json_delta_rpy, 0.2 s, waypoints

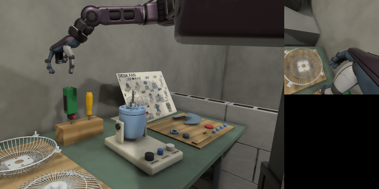R 499 -313 306, -4 7 -100, 98 19 -2, 48, tips 13 9 105, 20 70 106, 6 70 105, -9 34 56, -18 33 50. Base. Camera 112 260 363, 19 -96 -20, -98 -20 4

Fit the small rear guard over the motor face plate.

{"arm": {"position": {"x": 0.6, "y": 0.2, "z": -6.5}, "rotation": {"roll": 2.6, "pitch": 2.2, "yaw": -10.5}, "grip": 0.50, "thumb": {"thumb_x": 0.5, "thumb_y": 10.9, "thumb_z": -1.5}, "index": {"index_x": -0.5, "index_y": -3.4, "index_z": -0.5}, "middle": {"middle_x": -0.5, "middle_y": -3.9, "middle_z": -1.0}, "ring": {"ring_x": 0.0, "ring_y": 0.0, "ring_z": -1.0}, "little": {"little_x": 0.1, "little_y": 0.5, "little_z": -1.0}}, "base": {"forward": 0.3, "left": 0.1, "turn_left": 0.0}}
